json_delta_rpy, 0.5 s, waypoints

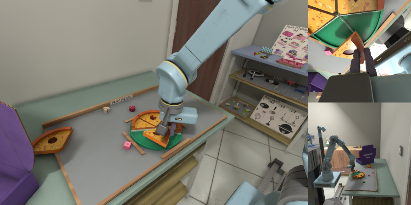R 409 38 881, 0 0 -100, -71 -70 0, 11. Base. Camera 160 342 1240, 60 -58 -55, -65 -75 8

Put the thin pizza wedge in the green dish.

{"arm": {"position": {"x": -5.6, "y": -40.4, "z": -5.8}, "rotation": {"roll": 0.0, "pitch": 0.2, "yaw": -34.9}, "grip": 0.10}, "base": {"forward": 0.1, "left": -0.2, "turn_left": 0.0}}
